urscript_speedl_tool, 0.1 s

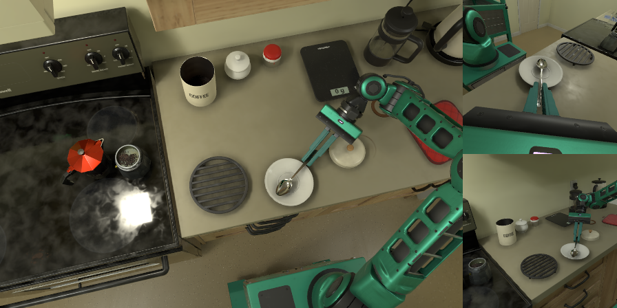R 236 990 314, -55 59 -59, -73 0 68, 10. Camera 1023, 0 95 32, 100 0 0

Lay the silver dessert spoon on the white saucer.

speedl(in_tool([-0.009, 0.002, 0.003, 0.00, 0.00, 0.00]), a=5)
rq_move(255)
